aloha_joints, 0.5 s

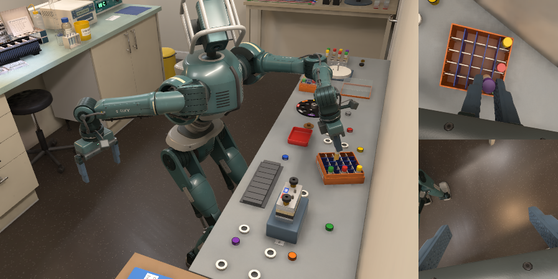R joints 121 27 69 109 62 86 40, 57 -590 192, 0 0 -100, 0 -100 0, 110. L joints 98 5 -89 66 79 -99 99, 566 27 139, 24 21 -95, 64 -77 -1, 17. Torso joints 339. Base. Camera 958 -1086 915, -56 62 -55, 77 64 -5
[1.717, 0.088, -1.562, 1.157, 1.376, -1.720, 1.728, 0.15, 2.114, 0.463, 1.200, 1.910, 1.083, 1.506, 0.694, 1.00, 0.339, 0.000, 0.000, 0.000]

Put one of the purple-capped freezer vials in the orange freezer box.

[1.701, 0.090, -1.567, 1.165, 1.365, -1.707, 1.736, 0.11, 2.114, 0.462, 1.200, 1.910, 1.083, 1.506, 0.694, 1.00, 0.339, 0.000, 0.000, 0.000]
